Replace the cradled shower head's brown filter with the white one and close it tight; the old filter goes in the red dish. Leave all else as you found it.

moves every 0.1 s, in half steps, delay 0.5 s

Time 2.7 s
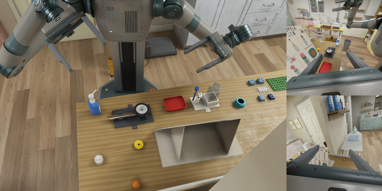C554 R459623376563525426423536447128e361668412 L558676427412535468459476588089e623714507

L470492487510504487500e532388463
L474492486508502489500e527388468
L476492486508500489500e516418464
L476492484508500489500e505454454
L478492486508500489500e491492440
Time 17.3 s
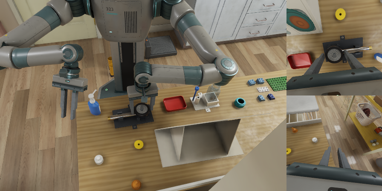C554 R427698363487579440402500522029e353658416 L504724391500600500401500488084e588664404

L500498502500652500500
L500498502500652500500
L500498502500652500500
L500498502500652500500
L500498502500650500500
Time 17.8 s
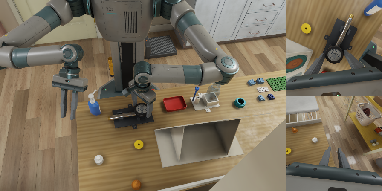C554 R427697363487579440402500522029e353658416 L504724391500600500437500577084e588662404

L500498502500650500500e498484498
L500498502500644500500
L502498502500608500500
L502500502
hold
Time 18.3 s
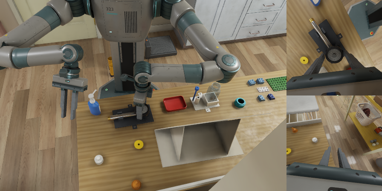C554 R427698363487579440402500522029e353658416 L504724391500600500532500595084e588659403

L500498502500508500460
L500498502500502500460
L500498502500500500460
L500498502500500500490
L500498502500500500490
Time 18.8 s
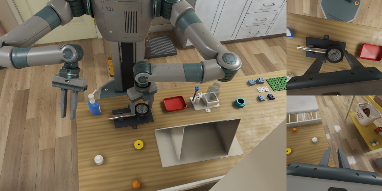C554 R427698363487579440402500522029e353658416 L504724391500600500588500547084e588657403

L500498502500500500490
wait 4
L502498502500456500500
L502498502500412500500
L502498502500372500500
L502498502500356500500
L500498502500350500500e500508500
L500498502500350500500
